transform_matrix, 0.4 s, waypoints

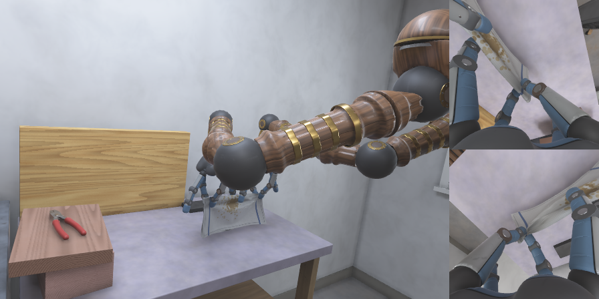R 625 199 1027, 1 1 -100, 97 23 1, 0, tips 0 -6 180, 116 0 177, 0 12 179, -124 0 174. L 604 438 1026, 1 0 -100, -97 -23 -1, 0, tips 0 2 180, 117 0 177, 0 -16 179, -116 0 177. Camera -236 1004 1385, 80 -57 -16, -56 -82 11
right matrix: -0.234 0.972 0.008 0.625 0.972 0.233 0.008 0.199 0.006 0.010 -1.000 1.027; gripper: 0.000; thumb: 0.000 -0.006 0.180; index: 0.116 0.000 0.177; middle: 0.000 0.012 0.179; ring: -0.124 0.000 0.174
left matrix: 0.233 -0.972 0.009 0.604 -0.972 -0.233 0.000 0.438 0.002 -0.009 -1.000 1.026; gripper: 0.000; thumb: 0.000 0.002 0.180; index: 0.117 0.000 0.177; middle: 0.000 -0.016 0.179; ring: -0.116 0.000 0.177

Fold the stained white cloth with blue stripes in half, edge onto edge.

right matrix: -0.233 0.973 -0.002 0.581 0.973 0.233 -0.001 0.195 -0.001 -0.002 -1.000 1.065; thumb: 0.000 0.026 0.155; middle: 0.000 -0.032 0.143; ring: -0.129 0.000 0.171
left matrix: 0.233 -0.972 -0.001 0.560 -0.972 -0.233 0.000 0.434 0.000 0.001 -1.000 1.063; thumb: 0.000 -0.030 0.156; index: 0.116 0.000 0.177; middle: 0.000 0.028 0.145; ring: -0.115 0.000 0.177
